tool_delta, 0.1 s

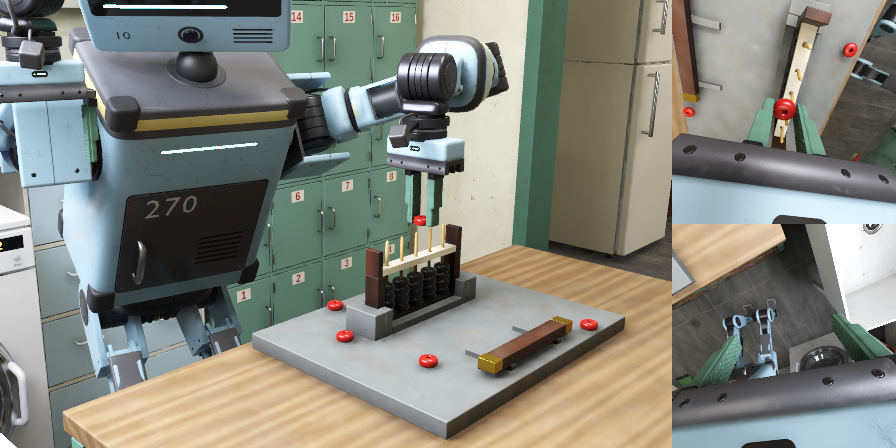R -376 175 963, 0 100 0, -84 0 -55, 110. L 134 290 1109, 1 100 -1, -71 1 71, 25. Base. Camera 476, 0 26 96, 100 -1 0

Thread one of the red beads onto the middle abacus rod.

R501500501 L499511507499500500496 B500500500
